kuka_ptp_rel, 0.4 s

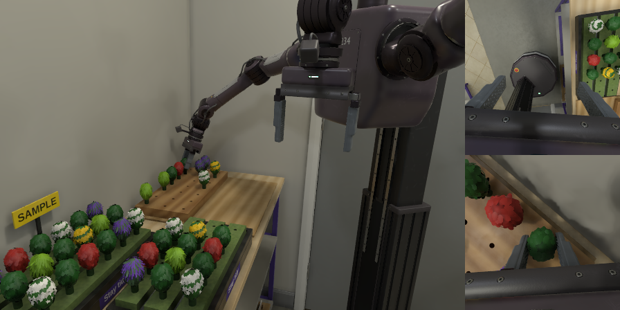R joints 56 72 -102 45 -26 32 69, 439 -669 86, 37 9 -92, 24 -97 0, 39. L joints 157 62 -135 137 -83 31 -159, 332 258 417, 0 0 -100, 72 -70 0, 110. Torso joints 836. Base. Camera 616 760 546, -26 -93 -28, -96 26 2

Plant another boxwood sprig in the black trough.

R: PTP_REL {A1 10.66, A2 9.62, A3 1.86, A4 12.75, A5 -12.44, A6 -6.24, A7 -5.24}
R: GRIP(31.0)
L: PTP_REL {A1 0.09, A2 0.15, A3 -0.04, A4 0.06, A5 -0.09, A6 -0.02, A7 -0.07}
